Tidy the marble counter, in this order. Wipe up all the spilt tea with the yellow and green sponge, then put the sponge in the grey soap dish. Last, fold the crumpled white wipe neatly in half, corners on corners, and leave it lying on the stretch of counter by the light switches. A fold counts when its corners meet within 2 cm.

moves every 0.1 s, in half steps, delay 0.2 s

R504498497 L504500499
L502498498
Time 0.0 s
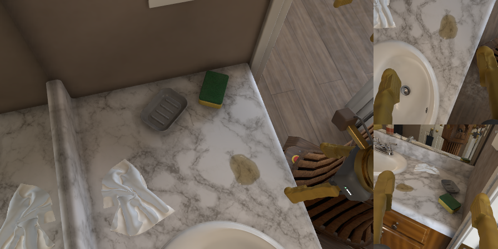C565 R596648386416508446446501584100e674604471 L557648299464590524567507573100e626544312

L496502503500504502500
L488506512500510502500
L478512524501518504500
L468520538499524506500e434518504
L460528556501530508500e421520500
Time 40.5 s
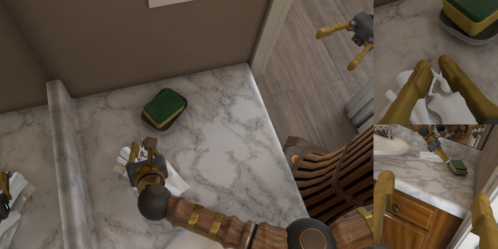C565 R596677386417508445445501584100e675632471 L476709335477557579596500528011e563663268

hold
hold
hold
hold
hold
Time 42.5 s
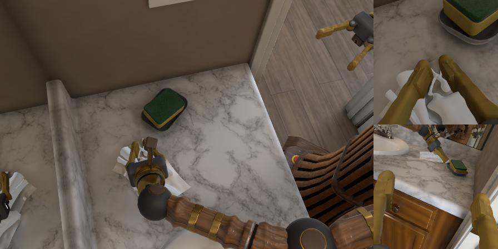C565 R596677386417508445445501584100e675632471 L476709335477557579596500528011e563663268

hold
hold
hold
hold
hold
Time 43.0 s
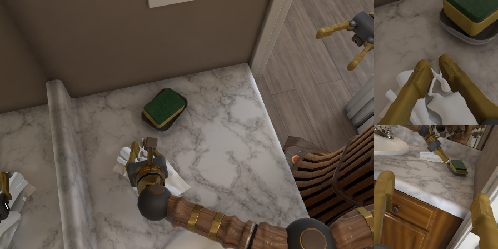C565 R596677386417508445445501584100e675632471 L476709335477557579596500528011e563663268

hold
hold
hold
hold
hold
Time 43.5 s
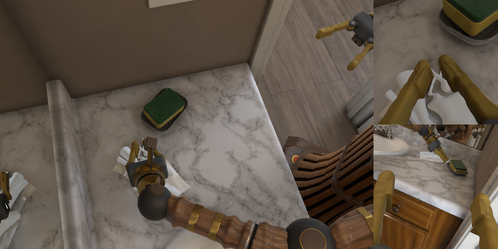C565 R596677386417508445445501584100e675632471 L476709335477557579596500528011e563663268

hold
L508502499498500498495
L508504499498500498495
hold
hold
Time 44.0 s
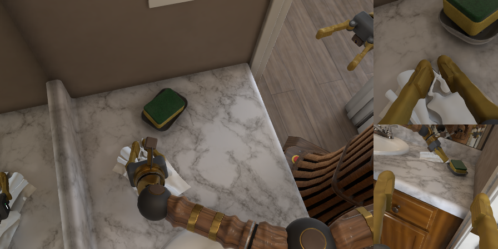C565 R596677386417508445445501584100e675632471 L476709335477557579596500528002e562663268

hold
hold
hold
hold
hold
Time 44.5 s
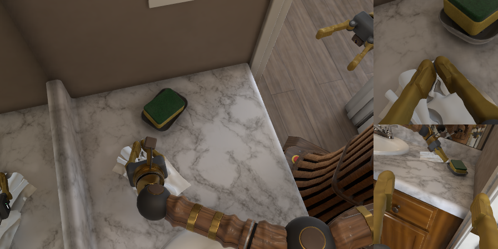C565 R596677386417508445445501584100e675632471 L476709335478557579596499528002e562663268

hold
hold
hold
hold
hold
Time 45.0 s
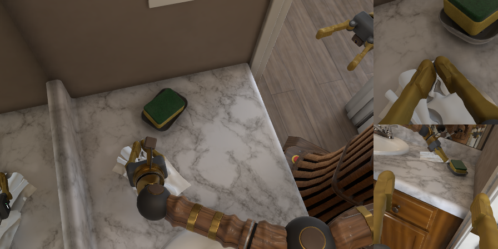C565 R596677386417508445445501584100e675632471 L476709335478557579596500528002e562663268

hold
hold
hold
hold
hold
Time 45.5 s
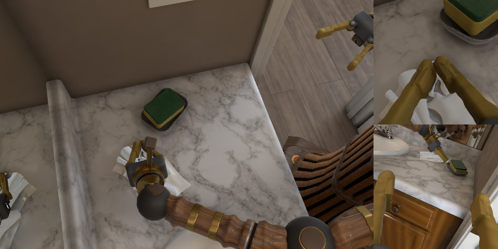C565 R596677386417508445445501584100e675632471 L476709335478557579596500528002e562663268

hold
hold
hold
hold
hold
